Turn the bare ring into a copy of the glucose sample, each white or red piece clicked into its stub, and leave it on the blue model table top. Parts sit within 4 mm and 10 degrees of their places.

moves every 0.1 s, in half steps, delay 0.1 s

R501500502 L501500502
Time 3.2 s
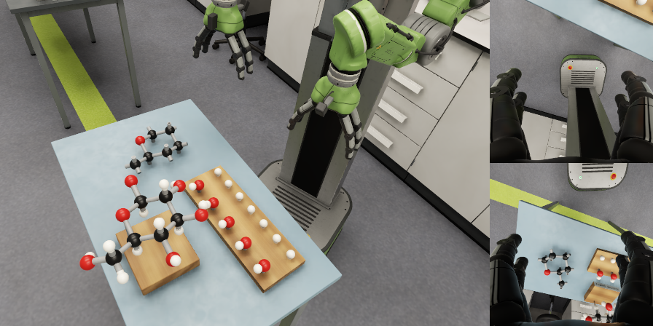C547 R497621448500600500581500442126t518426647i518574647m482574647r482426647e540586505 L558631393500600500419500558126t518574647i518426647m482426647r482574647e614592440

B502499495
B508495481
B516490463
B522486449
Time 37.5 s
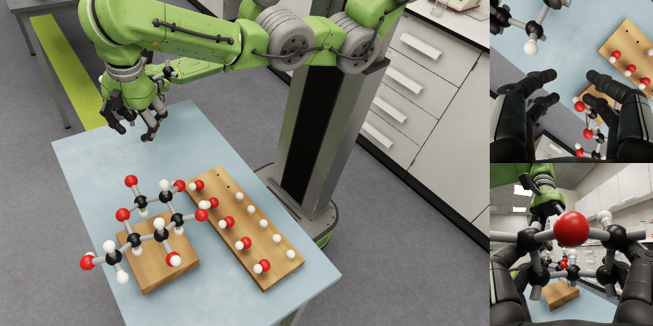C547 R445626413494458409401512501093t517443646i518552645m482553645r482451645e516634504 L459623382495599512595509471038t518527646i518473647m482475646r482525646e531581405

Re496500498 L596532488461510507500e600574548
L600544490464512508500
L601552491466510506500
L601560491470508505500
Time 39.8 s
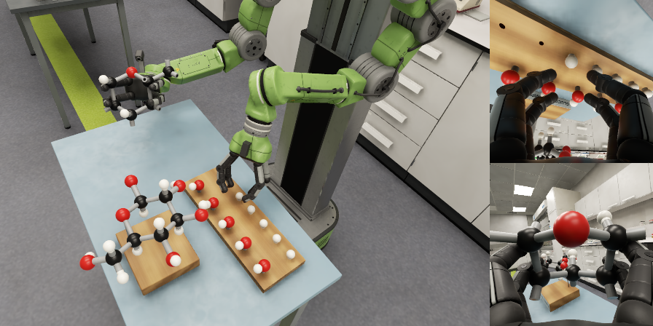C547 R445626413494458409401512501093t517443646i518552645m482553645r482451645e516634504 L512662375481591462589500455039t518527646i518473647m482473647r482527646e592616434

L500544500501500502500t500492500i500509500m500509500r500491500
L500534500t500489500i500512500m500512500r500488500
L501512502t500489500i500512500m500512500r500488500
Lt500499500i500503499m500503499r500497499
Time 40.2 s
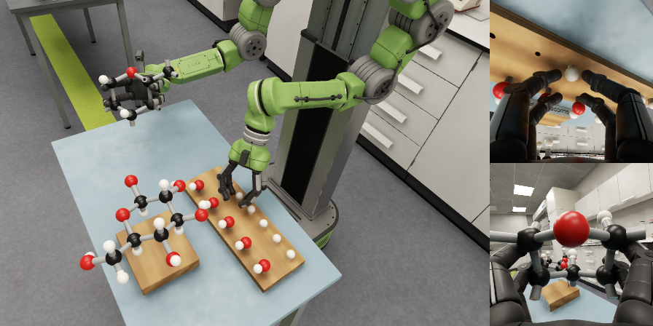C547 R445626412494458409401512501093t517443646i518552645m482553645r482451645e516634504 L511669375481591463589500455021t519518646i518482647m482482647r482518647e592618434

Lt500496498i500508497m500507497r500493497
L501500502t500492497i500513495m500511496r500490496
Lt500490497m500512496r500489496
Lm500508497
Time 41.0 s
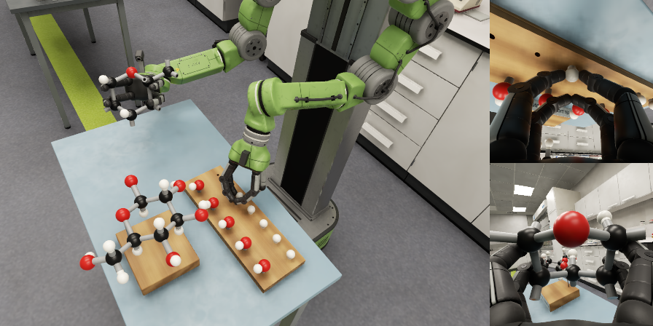C547 R445626413494458409401512501093t517443646i518552645m482553645r482451645e516634503 L512669375481591463589501455015t519516646i518485646m482494643r482507643e592618434

R488502513500504503500 L501478502
R485502516501506504500 L498466501502500499500
R482504519502508506500 L484452506510500496500
R479506521502510506500e497500503 L465442512520500496500e444474472
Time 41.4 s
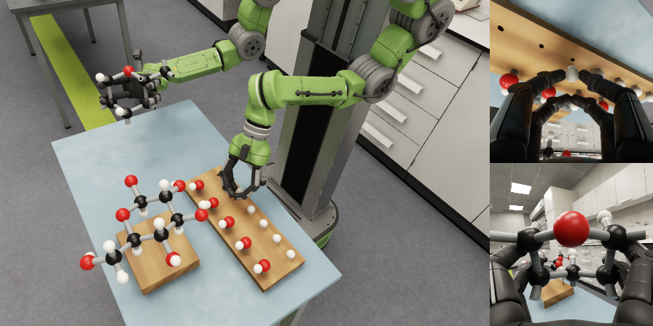C547 R442627416492459409401509504093t517443646i518552645m482553645r482451645e515634503 L511663376481591464589501455015t519516646i518485646m482494643r482507643e591617433

R474508522502514506500e498500501 L439438519530498492500
R473510524502514506500 L417436527539496490500
R474510522502512506500 L404438533543496489500
R477506523502512506500 L401438536546496489500
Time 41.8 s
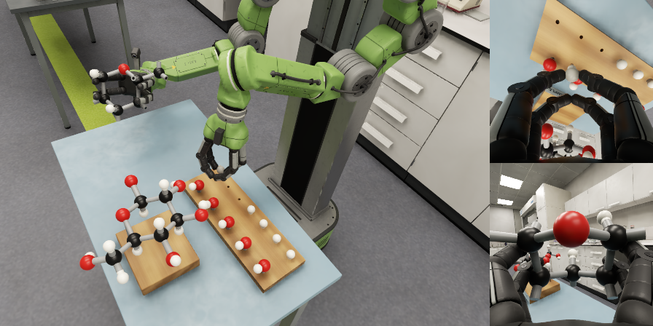C547 R436629420486460410401505514093t517443646i518552645m482553645r482451645e514634504 L496650381487598487590506458015t519516646i518485646m482494643r482507643e574610424

R480504520504510505500 L403438537546496489500
R485504516503506503500 L402438540543496492500t500490497i500512496
R488502513500504503500 L404440542537496494500
R491500511500504503500 L404440542533496495500
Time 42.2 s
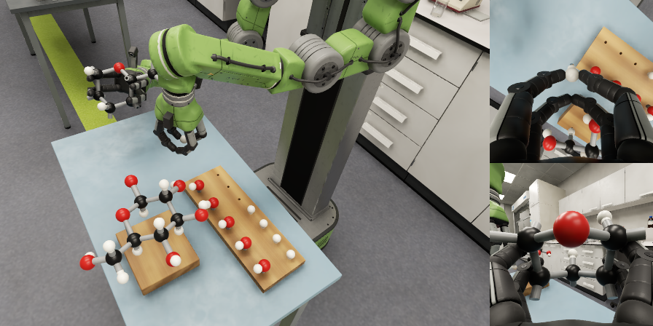C547 R431631424481461410402501520093t517443646i518552645m482553645r482451645e513634504 L474637389495598519592512464015t519515647i518485646m482494643r482507643e548597412

R497500505 L406438545527496495500
L409436548521498497500
L413438549516498500500
L417440551511498501500
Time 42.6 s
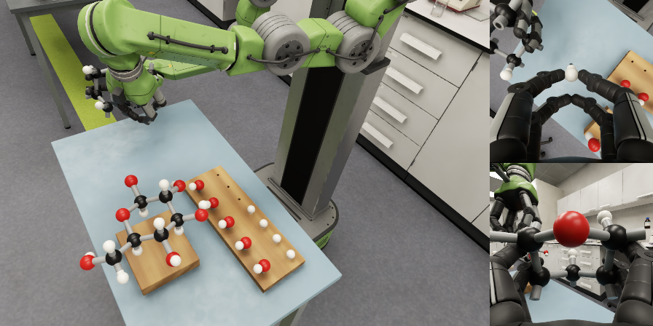C547 R429631425480461410402500521093t517443646i518552645m482553645r482451645e513634504 L453624399499593537594514468015t519515647i518484647m482494643r482507643e526583405

L428448555507498502500
L444464554504498502500e451464517
L468490549e475486517
L492510539
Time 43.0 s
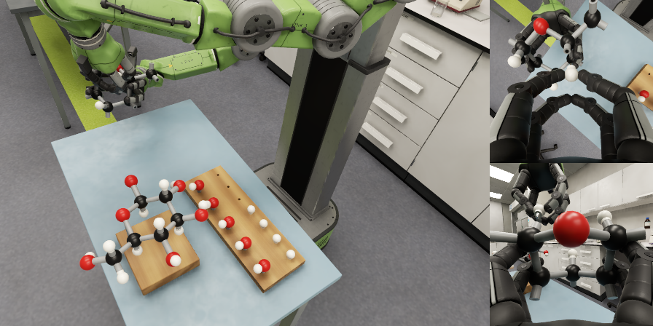C547 R429631425480461410402500521093t517443646i518552645m482553645r482451645e513634504 L438615411499591541594515469015t519515647i518484647m482494643r482507643e512573407

L503512521
L504502505
hold
hold
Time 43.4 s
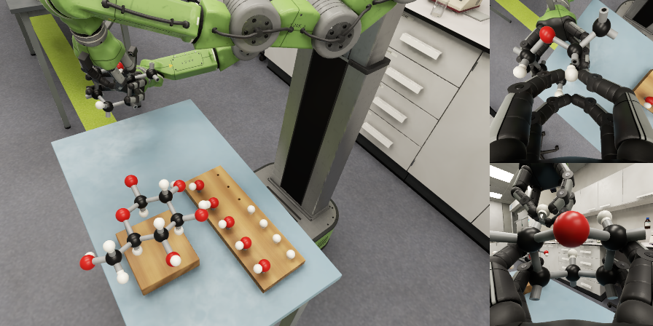C547 R430631425480461410402500521093t517443646i518552645m482553645r482451645e513635504 L437617415498591541594515470015t519515647i518484647m482494643r482507643e512574409

hold
hold
L506498500
hold
hold
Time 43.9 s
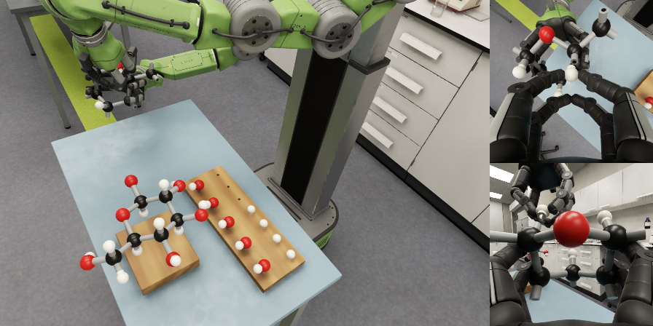C547 R430631425480461410402500521093t517443646i518552645m482553645r482451645e513635504 L437617415498591541594516470015t519515647i518484647m482494643r482507643e512575409

hold
L504500499499506496500
L506502498499510493500
L506504500499506496500
L505504503
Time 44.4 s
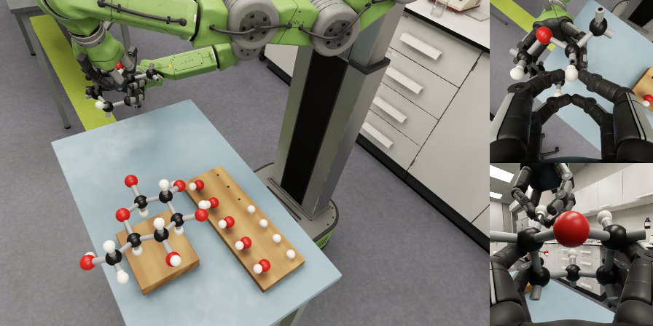C547 R430631425480461410402500521093t517443646i518552645m482553645r482451645e513635504 L438618414503591541593512466015t519515647i518484647m482494643r482507643e510571409

L507504505
L507504508
L507504508
L505504506
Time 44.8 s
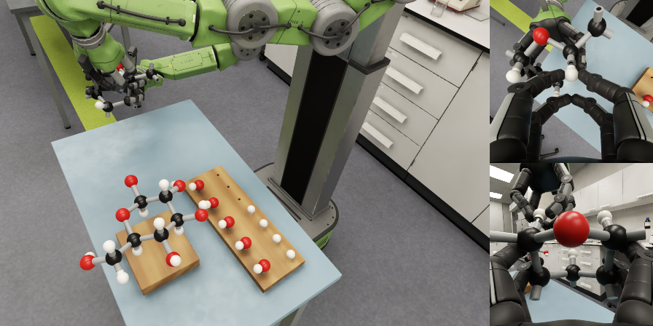C547 R430631425480461410402500521093t517443646i518552645m482553645r482451645e513635504 L438619416503591541593512465015t519515647i518484647m482494643r482507643e510573410

L505504506
L504502505
L504500502
hold
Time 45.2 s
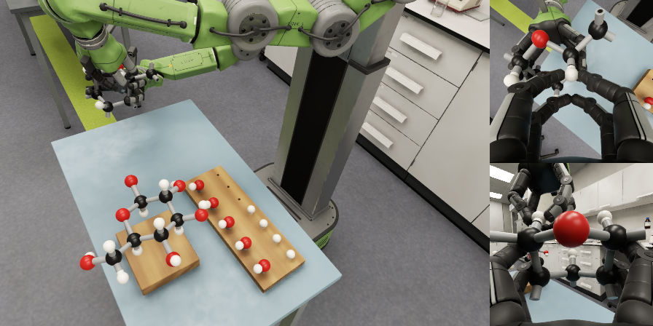C547 R429631425480461410402500521093t517443646i518552645m482553645r482451645e513635504 L438620417503591541593512465015t519515647i518484647m482494643r482507643e511574410

hold
hold
L505502503t500483492i500524489m500514493r500485493
L505504506t500473484i500538477m500527482r500472482
